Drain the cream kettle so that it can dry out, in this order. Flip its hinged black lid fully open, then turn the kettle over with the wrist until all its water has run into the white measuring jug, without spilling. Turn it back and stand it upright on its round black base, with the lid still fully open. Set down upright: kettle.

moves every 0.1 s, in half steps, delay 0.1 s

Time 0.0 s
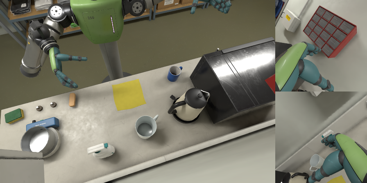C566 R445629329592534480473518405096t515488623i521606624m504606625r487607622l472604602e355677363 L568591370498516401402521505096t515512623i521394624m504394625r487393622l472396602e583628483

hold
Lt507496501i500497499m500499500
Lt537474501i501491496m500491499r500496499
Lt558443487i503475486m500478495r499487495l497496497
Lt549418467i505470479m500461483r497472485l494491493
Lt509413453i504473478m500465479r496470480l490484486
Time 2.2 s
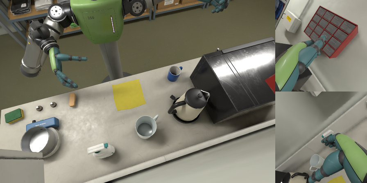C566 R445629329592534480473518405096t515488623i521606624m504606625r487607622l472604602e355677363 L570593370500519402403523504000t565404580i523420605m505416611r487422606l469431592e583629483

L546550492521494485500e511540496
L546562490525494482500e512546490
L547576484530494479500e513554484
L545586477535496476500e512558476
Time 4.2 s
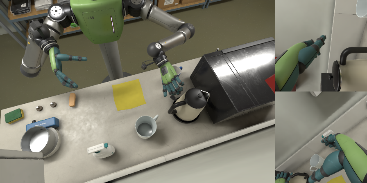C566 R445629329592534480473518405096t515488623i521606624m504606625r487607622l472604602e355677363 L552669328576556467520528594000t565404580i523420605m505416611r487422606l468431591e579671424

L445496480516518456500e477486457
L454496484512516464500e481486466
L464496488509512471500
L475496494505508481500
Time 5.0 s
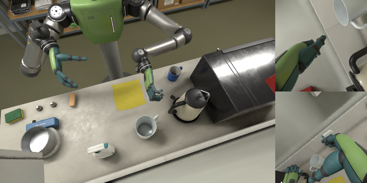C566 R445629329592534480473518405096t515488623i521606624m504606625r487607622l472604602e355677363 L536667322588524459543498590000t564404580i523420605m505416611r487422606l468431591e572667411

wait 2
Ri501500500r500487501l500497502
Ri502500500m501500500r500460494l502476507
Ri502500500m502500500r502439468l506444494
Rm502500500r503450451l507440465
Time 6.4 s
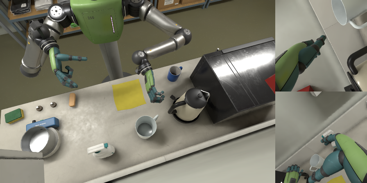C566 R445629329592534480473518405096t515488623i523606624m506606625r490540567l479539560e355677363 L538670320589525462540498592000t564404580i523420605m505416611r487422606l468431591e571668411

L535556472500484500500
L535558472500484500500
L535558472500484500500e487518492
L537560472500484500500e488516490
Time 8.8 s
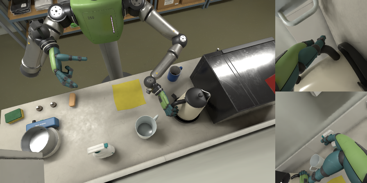C566 R445629329592534480473519405096t515488623i523606624m506606625r490540567l479539559e355677363 L563714319595525483518498598000t564405580i523420605m505416611r487422606l468431591e571684418

Li500513493m500514492r501513492
Lm500514492r501513492
Li500512492m500513491r501513491
Li499510491m500511490r500511490
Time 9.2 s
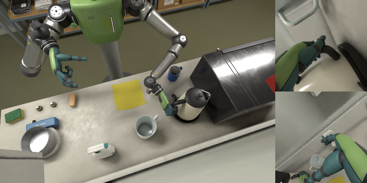C566 R445629329592534480473519405096t515488623i523606624m506606625r490540567l479539559e355677363 L563714319595525483518498598000t564405580i523432598m505429604r488434598l468431591e571684418

Li499509490m500510490r500509490
Lm501508489r500507489
Li500498503m501507489r500506489
L498498502m500507488r500500501
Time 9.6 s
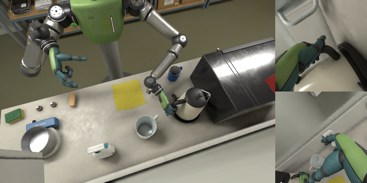C566 R445629329592534480473518405096t515488623i523606624m506606625r490540567l479539559e355677363 L563714319596525483518498598000t564405580i522441589m505442590r488446584l468431591e571684418

Lm500507488
Li500501498m500500499r500500499l500505496
Lt498499500m500500499r500501498
Lt497498499i500503497m500500498r500501498l501505497
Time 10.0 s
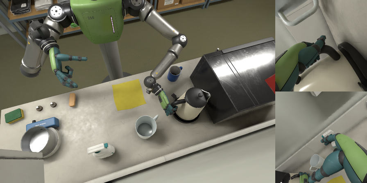C566 R445629329592534480473518405096t515488623i523606624m506606625r490540567l479539559e355677363 L563714319595525483518498598000t564405580i522439592m505448582r488446584l468434588e571684418

L500500500t495497499i500503496m500501497r500502497l501504498
Lt495497499i500504496m500501497l501504498
Li500503496m500501497r500502497l500504497
Lt499500500i501503496m500501496r500501497
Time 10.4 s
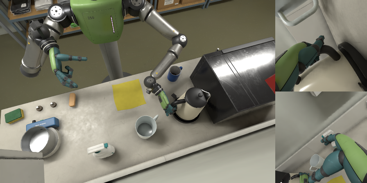C566 R445629329592534480473519405096t515488623i523606624m506606625r490540567l479539559e355677363 L563714319596524483518498598000t560402579i522442590m505449580r488448581l469439585e571684418

L500500498t502501501m500501496r500501497
L501500496t505503501i500503497m500501496r500501497l500502499
L501502494t504502501i499502497m500501496r500501497
L503502492i500502497r500501497
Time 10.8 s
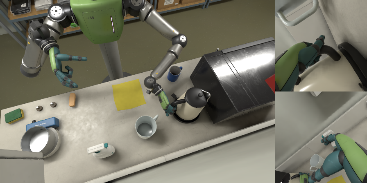C566 R445629329592534480473518405096t515488623i523606624m506606625r490540567l479539559e355677363 L563714318595524483518498598000t563403579i522445587m505451577r488450578l469441583e571684417

L503502492i500502497m500501496r500501497l501501499
L503502492i500502497m500501496r500501497
L503502492i500502496r500501497l500501499
L503502492i500502496m500501496r500501497
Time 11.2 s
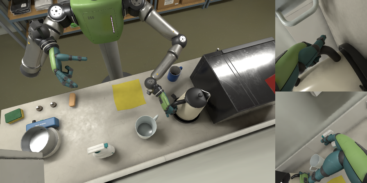C566 R445629329592534480473518405096t515488623i523606624m506606625r490540567l479539559e355677363 L564714317595525483518498598000t565404579i522448585m505454574r488452576l470442582e570684417

L503502494r500501497l500501499
Li500502496m500500496r500501497
Lm500500496l500501499
Li500502496r500501497l500501499
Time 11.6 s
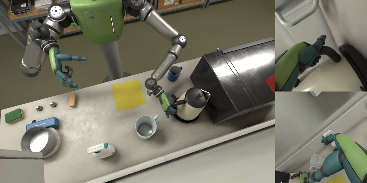C566 R445629329592534480473518405096t515488623i523606624m506606625r490540567l479539559e355677363 L564714316595525483518498598000t566404579i522450582m505455572r488453574l470442581e570684416

Rt500501500i500497501m500499500 Lm500500496
R504498499499498504500t500506501i500490501m500493500 L500494500i500502496m500500496r500501497l500501499
R511494498499496508500t500512501i500486501m500488500 L498482500
R519490495495492515500t500514501i501488500m500488500 L494464497i500501496m500500496r500501497l500501499
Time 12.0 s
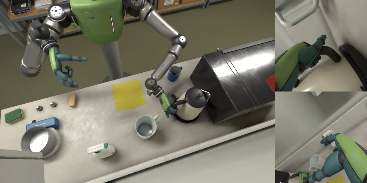C566 R445629329592535481474518405094t515491624i523598626m506602625r490540567l479539559e355676363 L564714316595525483518497598000t566405579i522453580m505456570r488455572l470443580e570684416

R528484491494488523500t500511500i501489500m500488500 L489446496i500501496
R534480490493486527500t500510500i500489500m500488500 L480430497498502500500m500500496r500500496l500501499e502472486
R536480490493486529500t500511500i500489500m500488500 L472412495i500501496e501466482
R536478490493486531500t500513500i500489500m500488500 L458402495501504494500r500499495l500501498e496466477
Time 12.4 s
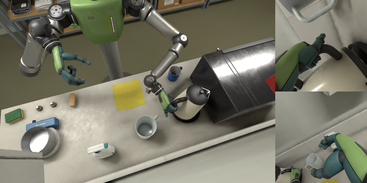C566 R452626327585551487480509402063t515507624i524583626m506586625r490540567l479539559e361668358 L561703315595526482519499598000t566402576i522453578m505457569r488458572l470444580e571681415

R536480490493486531500t500511500i500495500m500489500 L442402494503508494500i500501496m500500496r500499495e491468472
R538480490493484531500t500503500i500496500m500495500 L432408494503512494500l500501498e485468467
R538480490493484529500t500502500i500498500m500497500 L424414493503514492500r499499495e480468462
R538480490493486529500t500500499 L416426494505514493500i500501496m499500496r499499496e473472459
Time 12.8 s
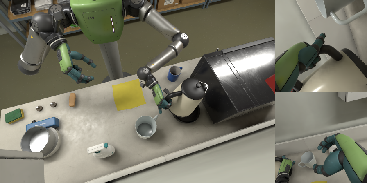C566 R460622324572569494491500400043t515517624i524575626m506575625r490540567l479539559e370656354 L548683313593525475526499597000t566403576i522454577m506458568r489459570l470445579e569674410

R538480490493486531500t500508499i499495499m500495499r500501498l500500499 L408436492505514493500r500499496l500501499e465476453
R538478490493486529500t500502500i500499500m500499500r500500499l500500501 L402450491503516492500r500499496e460478452
R540480491493484529500i500501500m500501500l500500501 L398456490503518492500i500501496m500499496r500499495l501501499e455480454
R540482493491484529500r500500501 L398462490505518493500m500499496e451480453
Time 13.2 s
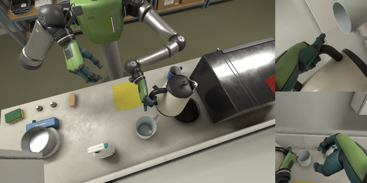C566 R468618322554584497503494400036t515521624i523572625m506572625r490540565l479539559e380643353 L528671311590524464538496593000t566403576i522455576m505459567r489460569l470446579e562669400

R540482493491486531500i500501500 L398462490505518493500l500501498e447478454
R540482491493486531500 L396464490506518491500m500499496r499499495e445480456
R542482491493486529500e550442515 L394470490506518491500i500501496e440480457
R548494490492486525500e541442519 L396484490506518491500l500501499e442486461
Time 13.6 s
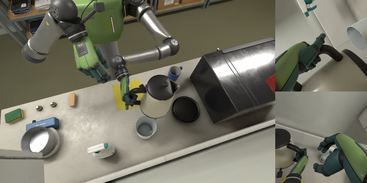C566 R477615320533594497517491402039t515520624i524573625m506574625r490540566l478539560e392631355 L505664308585522453550493586000t566403576i522456575m506460566r488462567l470447578e550666390

R552508491492488523500e537448521 L398502492505518493500m499499496r500499496e443496468
R559528490495492515500e538472513 L406526492505518493500r500499496e448506475
R563544489 L418542492503514492500r500499496l501501499e452516482
R550544490 L440538494503510494500m500499496r500499496e466516488
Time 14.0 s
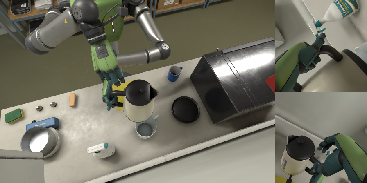C566 R488619317519598495526490404039t515520624i524573625m506574625r490540566l478539560e401621358 L483667305579522443560489579000t567403576i522457575m505461565r489463565l470448578e538666383

R534532494498500500500 L460524497501508494500r500499496e479508492
R518516499 L480510501r500498495l500501498e490502496
R508506501500500500500 Le498498500
Lm499499496r499498495
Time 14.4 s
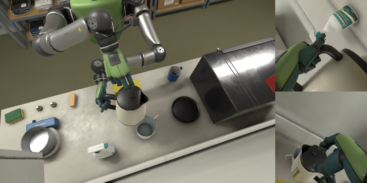C566 R495625316519598495526490404039t515520624i524573625m506574625r490540566l478539560e407624358 L476673304576521439564489576000t567403575i522457575m506461564r489464564l471449577e532669381

L500494502i500501496l500501499
Lm500499496l500501499
Lr500498496
Lm500499496l500501498
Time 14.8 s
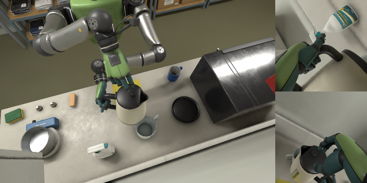C566 R495625316519598495526490404039t515520624i524573625m506574625r490540566l478539560e407624358 L476673304576521439564489576000t567403575i522457574m506462563r489464562l471450576e532669381

R498498502 Lr500498496
Lm499499496r499498496
Li500501496r499498496l500501499
Lr499498496
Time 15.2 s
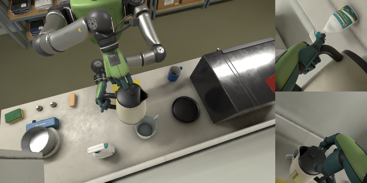C566 R495625316519598495526490404039t515520624i524573625m506574625r490540566l478539560e407624358 L476673304577521439564489576000t567403575i522458573m506462562r489465561l471451575e532669381

Lm499498496l500501499
R502502500500502500500 L500494502503500494500r500498496l500501498
R505508497498506500500 Lm500498496
R508520491496510501500 Lr499498496
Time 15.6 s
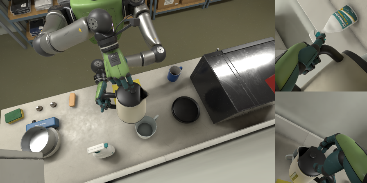C566 R495625316519598495524490404039t515520624i524573625m506574625r490540566l478539560e407624358 L476673304577521439564488576000t567403575i522458573m506463562r489466560l471452575e532669381

R513534484496514501500 Li500500496r499498496
R516540480496516501500 Lm499498496l500501498
R513540484496512501500 Lr499498496
R510536490498508500500 Li500500496
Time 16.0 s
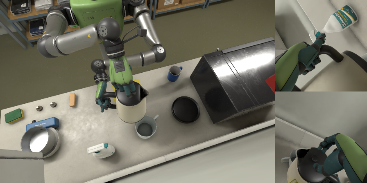C566 R498633312517598490515487402039t515520624i524573625m506574625r490540566l478539560e410626358 L476673304577521439564488576000t567403575i522459572m506463561r489466559l471453574e532669381

R505528495 Lm499498496r499498496
R504520499
R502516498 Li500500496l500501498
R502514500 Lm499498496r500498496
